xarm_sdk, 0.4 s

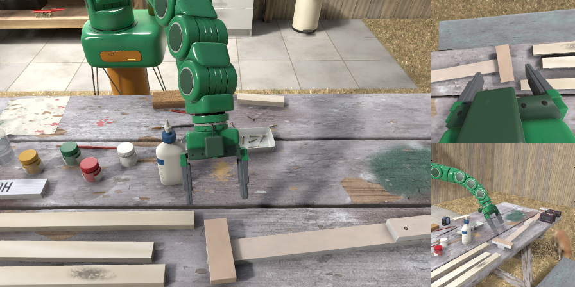R 930 402 145, 57 7 -82, 12 -99 -1, 94. Camera 1330 402 638, -74 0 -67, 0 100 -1
arm.set_servo_cartesian([929.9, 402.3, 144.6, -179.6, -35.4, 6.4])
arm.set_gripper_position(849)

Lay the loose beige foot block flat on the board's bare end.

finish()
